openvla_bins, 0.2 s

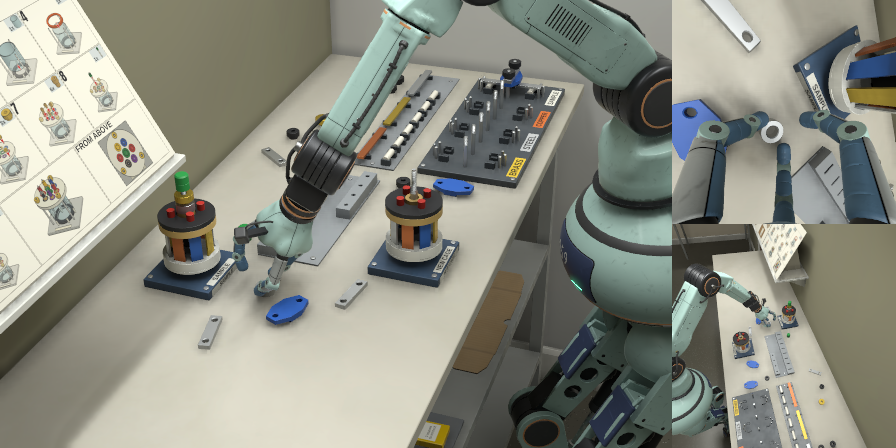R -121 79 1681, -41 67 62, -11 -71 70, 42, tips 0 -29 147, 25 14 146, -25 14 147. Base. Camera 977, -4 -85 -52

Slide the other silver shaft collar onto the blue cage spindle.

128 121 124 122 136 115 76 128 128 128 128 128 128 128 128 128 128 128 128
